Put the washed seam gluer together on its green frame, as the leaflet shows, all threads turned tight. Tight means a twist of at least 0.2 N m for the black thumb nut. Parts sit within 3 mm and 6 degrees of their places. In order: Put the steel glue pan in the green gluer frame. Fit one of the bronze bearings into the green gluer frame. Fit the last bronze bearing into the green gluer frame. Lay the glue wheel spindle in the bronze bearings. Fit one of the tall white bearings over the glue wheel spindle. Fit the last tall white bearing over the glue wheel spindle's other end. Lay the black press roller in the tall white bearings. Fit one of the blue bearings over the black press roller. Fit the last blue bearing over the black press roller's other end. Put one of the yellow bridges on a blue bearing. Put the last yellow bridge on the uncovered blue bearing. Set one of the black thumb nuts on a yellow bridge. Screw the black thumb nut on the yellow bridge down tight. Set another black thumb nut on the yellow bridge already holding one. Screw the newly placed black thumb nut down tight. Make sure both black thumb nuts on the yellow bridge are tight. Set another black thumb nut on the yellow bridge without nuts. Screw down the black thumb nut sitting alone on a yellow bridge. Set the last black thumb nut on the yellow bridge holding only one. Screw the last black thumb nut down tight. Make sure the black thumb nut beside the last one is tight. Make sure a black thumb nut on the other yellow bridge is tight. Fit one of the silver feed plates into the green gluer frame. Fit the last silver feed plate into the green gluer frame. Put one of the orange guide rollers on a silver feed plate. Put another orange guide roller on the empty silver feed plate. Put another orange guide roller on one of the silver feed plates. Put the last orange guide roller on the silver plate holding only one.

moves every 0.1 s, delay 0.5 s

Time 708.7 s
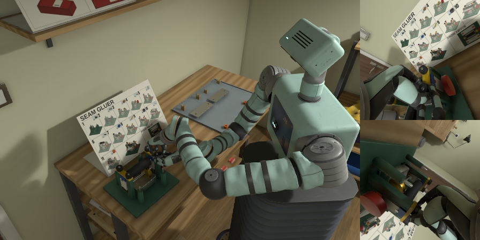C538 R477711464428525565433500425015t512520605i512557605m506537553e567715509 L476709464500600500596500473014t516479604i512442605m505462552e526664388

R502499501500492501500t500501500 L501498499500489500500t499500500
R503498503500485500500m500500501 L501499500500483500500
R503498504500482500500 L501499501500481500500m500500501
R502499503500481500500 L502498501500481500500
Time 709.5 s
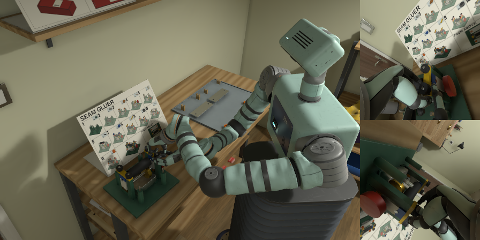C538 R477710464420524555443500418021t513516604i513563605m505536562e567714516 L476709464500600500599500487021t513484604i513437605m505464562e526664391

R501498502500480500500 L501498499499481500500
R501499502500484500500 L502499499499485500500
R501498501
L501498498
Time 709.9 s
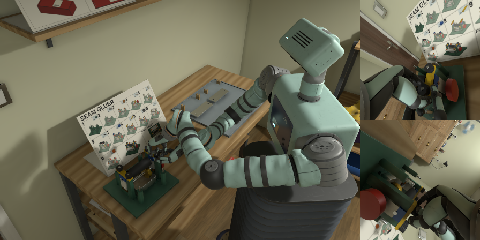C538 R477711464407524527472500404021t513516604i513563605m505536562e563705537 L476709465500600500598500521021t513484604i513438605m505464562e527664400

hold
Rt500505500i500495500 Lt500495500i500504500
hold
Ri500495500 Li500504500
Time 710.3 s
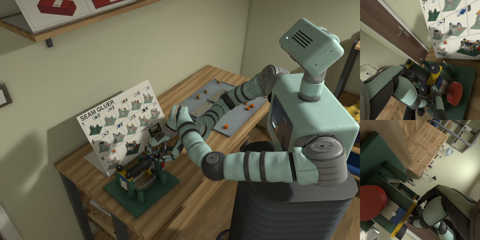C538 R477711465403524503496500400021t513516604i513563605m505536562e559696548 L476709465501600500590500544021t513484604i513438605m505464562e529664406

Rt500504500i500495500 Lt500496500i500504500
Rt500504500i500495500 Li500504500
Rt500504500i499500500 Lt500496500i500504500
Rt500504499i500494498 Lt500496499i501505499
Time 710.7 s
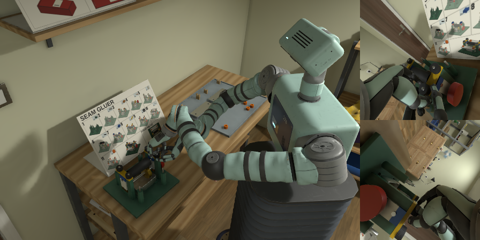C538 R477710465403524503497500400018t513518604i513561605m505536562e559696548 L476709464500600500590500544018t513482604i513439605m505464562e529664406

Rt502519494i503479493m500500498 Lt501481494i503519494m500500498
Rt504532485i506467484m500500497 Lt503468486i505531485m500500497
Rt504536481i507464480 Lt504464482i506534481
R501499499500502500500t504537481i507464480m500500497 L501498499500502500500t504463481i506535480m500500497
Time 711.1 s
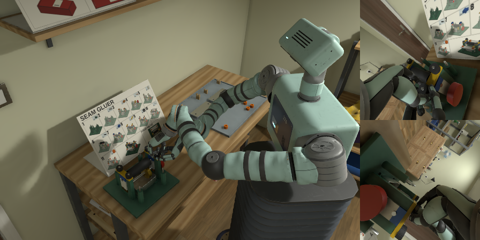C538 R477711465403524503497500400011t513523605i512556605m505536562e559696548 L476709465500600499590500544011t513478604i513444605m505464562e529664406

R501499498500507500500 L501498499500507500500
R501499497500511500500t505536481m500500497 L501498499501511500500m500500497e496497488
R501499497501513500500e505516480 L501498499501513500500
R501499498501513500500 L501498499500513500500
R501499498500513500500i507465480m500500498 L501498500500513500500m500500498
R501499498500514500500 L501498500500513500500
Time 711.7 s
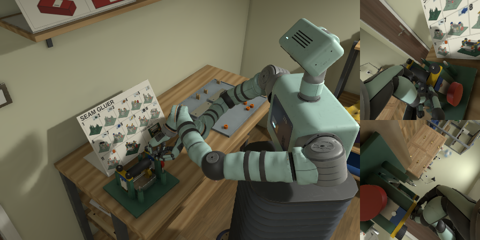C538 R477711465403524508492500400009t512524604i513555605m505537558e560698546 L476709465500600499592500539009t514476604i513445605m505464558e528664405

R499499499500514500500 L501498500500513500500
R498499499500513500500m500500498 L501498501500513500500t497465481m500499498
R498499500501514501500 L501498501501513500500
R498499501501511501500 L501498502501511500500
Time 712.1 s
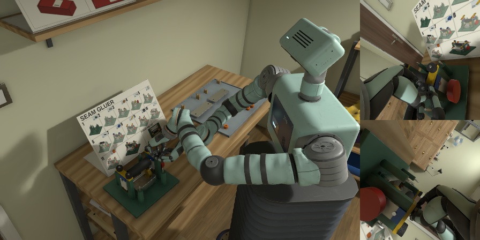C538 R478711464406525525474500404009t512523604i513554605m505537556e563705537 L476709464500600500598500521009t517476604i513445605m505464556e527664399

R498499502500506500500t506537480i507467482m500501499
hold
Rt505535481i506471484
Rt503529487i505474487
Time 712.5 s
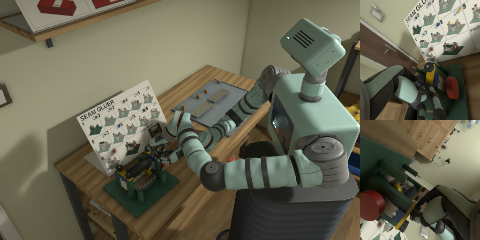C538 R478710464412525541458500409009t512523604i513553604m505537554e565710528 L476709464500600499600500504008t517475604i513445605m505463554e526664396

R500499502t502524490i504478490m500500501 L500499502500500500500t498466483
Rt501519493i503482493m500500502
Rt501513496i502486496
Rt500509497i501490497m500500502
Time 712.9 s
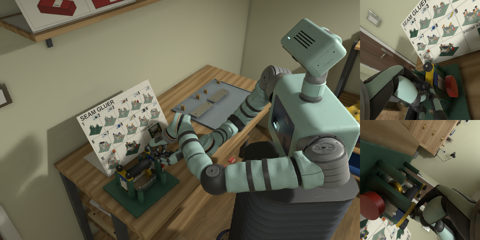C538 R478710463416524548451500413006t514526604i513552604m505537553e567713521 L476709463500600500600500498008t517474604i513445605m505463553e526664393

R500499501t499504499i500495499m500499503 L501499501500500500500
Rt500503500i500495499m500499503 Lt498465482i507535480
Rt500504499m500500503
hold
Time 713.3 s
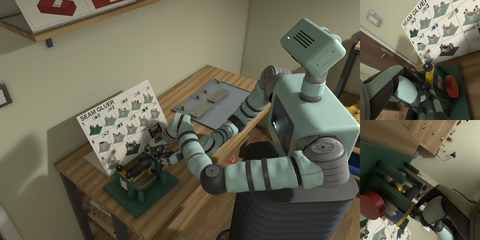C538 R479710463416524548450500413006t513526604i514553605m505537554e567713521 L476709463500600500600500498008t516475604i513446605m505463553e526664393

Rt500503499i500496499m500500501 Lt498473489i505528487
Rt500501500i500499500m500500499 Lt499490497i502510497
Rt500499500i500501500 Lt500501500i500499500
Rt500499500i500501500 Lt500501500i500499500
Rt500498500i500502500 Lt500501500i500499500
Rt500497500i500502500 Lt500502500i500499500
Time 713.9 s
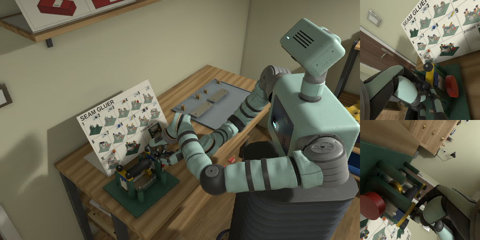C538 R479710463416524548450500413008t513525604i513554605m505537558e567713521 L476709463499600500600501498009t516475604i513446605m505463553e526664392

Rt500494500i500506500m500500501 Lt499506500i500495500m500500501
R501498500t500494500i500508499m500499503 Lt498509500i501492500m500501505
Rt500495500 Lt497506500m500501506
Ri500502500m500499503 Li500498500m500501506
Rm500500502 L501498499t497501500i500501500m500500505
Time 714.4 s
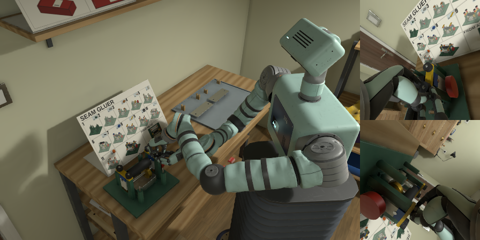C538 R479710463416524548450500413011t513523604i513556606m505537557e567713521 L476709464500600500600500498013t516478604i512443605m505463553e526664393

Rm500500503
Rm500501503 Lt497500500
hold
Rm500501502
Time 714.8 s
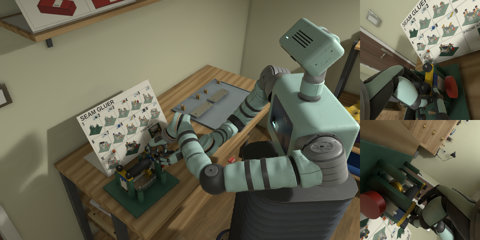C538 R479710464416524548451500413021t513516604i513564605m505536560e567713521 L476709464500600500600500498022t515485604i513435605m505464559e526664393

Ri500499500m500500501 Lt500499500
R498499501 Li500501500
R495499503500499500500m500500499 L501498500500499500500
R497499503500493500500 L501498501500494500500
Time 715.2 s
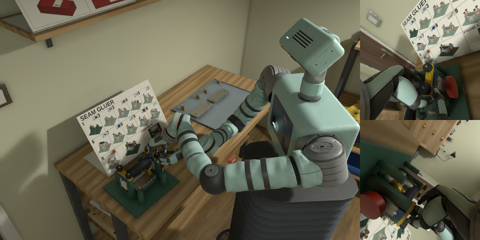C538 R479710463416524548451500413021t513516604i513563605m505537563e567713521 L476709464500600500600500498022t512484604i513437605m505464562e526664393

R500499503500487500500 L502498502500489500500t499501500
R501498503500484500500 L502498502500486500500
R502498502500484500500 L501498501500484500500t499502500
R502498502500484500500m499500500 L501498500500484500500t499502500
R501498501500484500500 L501498499500484501500t500501500
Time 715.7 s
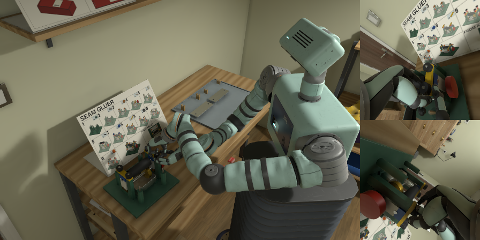C538 R477711464415524546452500412021t513516604i513562605m505537562e566712524 L476709464500600500600500500020t513483604i513437605m505464562e526664394

R501498501500484500500 L502499498500484501500
R502499501500485500500 L502499498500486500500t500499500
R501498500500490500500m501500500 L501498499500491500500
hold
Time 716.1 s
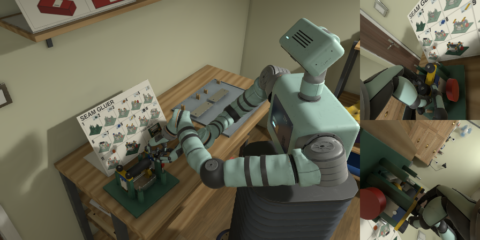C538 R477711465406524526474500404021t513516604i513562605m505537562e563704538 L476709465500600500597500522021t513484604i513438605m505464562e527664401

hold
R501499499t500502500i500497500 Lt500497500i500502500
Rt500504500i500495500 Lt500495500i500504500
Ri500495500 Li500504500
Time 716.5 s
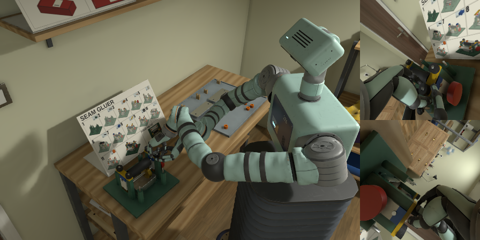C538 R477711465403524504496500400021t513516604i513562605m505537562e559696547 L476709465500600500590500543021t513484604i513438605m505464562e529664406

Rt500504500i500495500 Lt500496500i500504500
Rt500503500i500495500 Lt500496500i500505500
Rt500503500i500499500 Lt500496500
R501498499t500503501i500500499 Lt500499500i500501500
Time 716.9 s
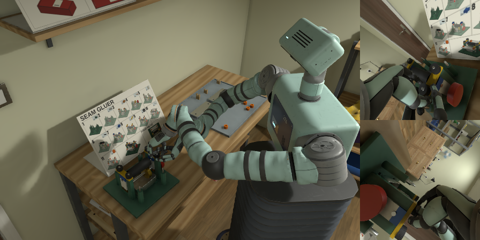C538 R477711465403524503497500400020t513517604i513561605m506537562e559696548 L476709464500600500590500544019t513482604i513439605m505464562e529664406

Rt500499500i500498499 Lt501486496i502514496m500500499
Rt501513496i502483495m500500499 Lt503472489i505527488m500500497
Rt503527489i505470488m500500497 Lt505463481i507535480
R501498499500501500500t504536482i507463480 L502498499500501500500i507534481m500500497
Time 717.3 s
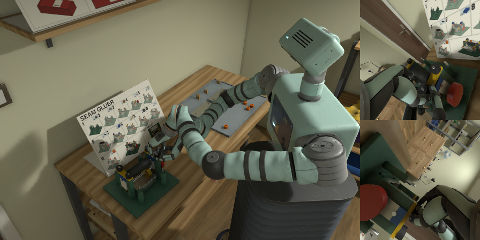C538 R477711465403524503497500400013t513521604i513557605m506537562e559696548 L476709465500600500590500544012t513478605i513443606m505464562e529664406

R502498499500505500500m500500497 L502498499500506500500t504463481i507534481m500500497
R502498498500510500500m500500497 L501498499500510500500
R501499498500513500500i507464479 L501498499500512500500m500500497
R501499498500513501500m500500497 L501498499500513500500
R501498498501513501500 L501498499500513500500
R501498499501514500500 L501498500501513500500m500500498
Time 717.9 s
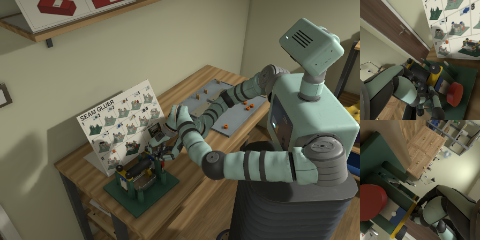C538 R477711465403525504496500400009t513523604i513554605m506537560e560697546 L476709465500600500591500542009t513476604i513445605m506464558e528664405

R501498499500514500500t505537481i507466480m500500498e505514474 L501498501501513500500e497497488
R503499498500514500500 L501498501500513500500
R504499498500513500500 L502498501500513500500t497464481m500499499
R504498498500512500500m500501498 L502498501500512500500
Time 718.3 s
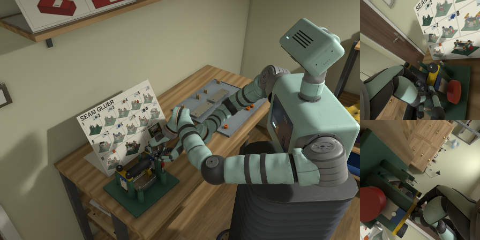C538 R477711464405524521478500402010t512522604i513554605m506537556e563705537 L476709464500600499597500525009t517476604i513445605m506464555e527665400

R504498498500509500500 L501498502500508500500t495464481i507535480m500499499
hold
L502498501
hold
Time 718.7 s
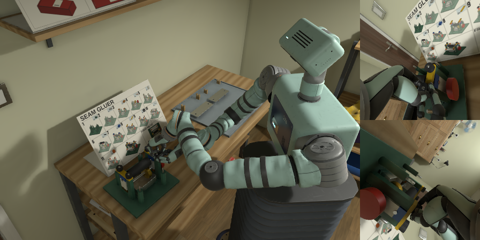C538 R476711464411524540459500409009t512523604i513554605m506537554e566711526 L476709464500600500600500506009t520476604i513446605m506464554e526664395

R502498501500500500500 L502498501500500500500t494464481
hold
R502498500
hold
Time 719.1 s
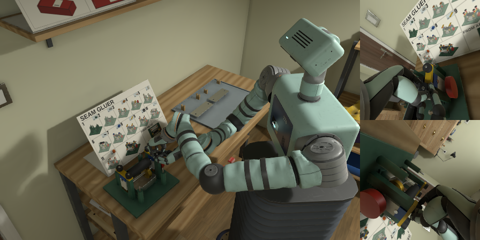C538 R476711464415524548451500413010t512523604i513554605m506538553e566712522 L476709464500600499600500497009t520476604i513446605m506462553e526664393

Lt496464481i507536479
R501498501500500500500 L502498500500500500500
hold
hold
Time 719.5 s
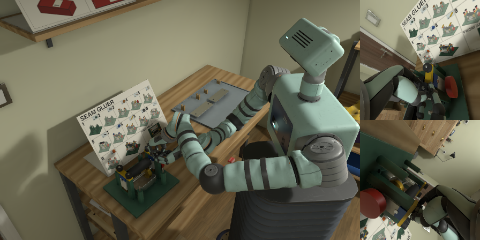C538 R476711464415524547452500412010t512523604i513553605m506539552e566712522 L476709464500600499600500498009t517476604i513445605m506462552e526664393

hold
R502498500t504528489i505473488 Lt499473488i505529486
R504498500500501500500t501510497i501490497m500500501 Lt498490497i502511497
R505498499t500499500i500501500 Lt500501500i500499500
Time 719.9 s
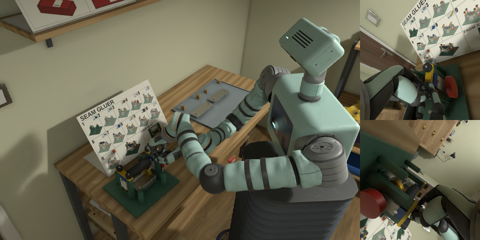C538 R476711464415524547452500412010t512523604i513553605m506539552e566712522 L476709464501600499600499499009t516475604i513445605m506462552e526664394

R505498499t500499500i500501500 Lt499501500i500499500
Rt500499500i500501500 Lt499501500i500498500
Rt500498500i500500499 Lt499502500i500499500
Rt500494500i500504500m500499502 L501499500t499507500i500496500m500500502
Ri500507500m500499503 Lt498508500i501493500m500501505
Rm500499505 Lt497508500m500502506
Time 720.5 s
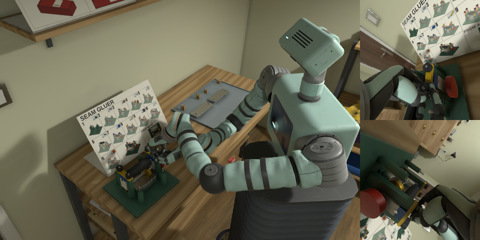C538 R476711464415524548451500413014t512521604i512556605m506539552e567712522 L476709464501600499600499498012t516477604i512444605m506462552e526664393

Ri500502500m499498509 Lt496505500i500499500m500501506
Rt501500500m499499507 L501498499500499500500m500500505
R501499500500494500500m499499506 L501498500501494501500t499500500i500502500
R501499501500487500500 L501498501501489501500t499499500
